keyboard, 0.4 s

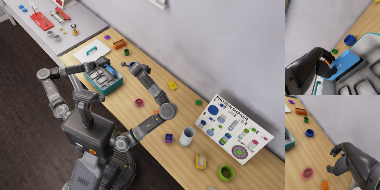R 0 1127 868, 0 100 0, 43 0 90, 40, tips 15 20 124, 24 74 125, 6 75 125, -10 40 66, -21 39 60. L -292 1317 1126, 11 89 43, -73 37 -58, 15, tips 15 -30 124, 24 -60 125, 6 -60 125, -10 -43 56, -22 -42 51. Base. Camera 1435, 0 84 54, 100 0 0

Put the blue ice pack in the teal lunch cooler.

R> x1 L> d5 f17 w2 q1 j1 x14
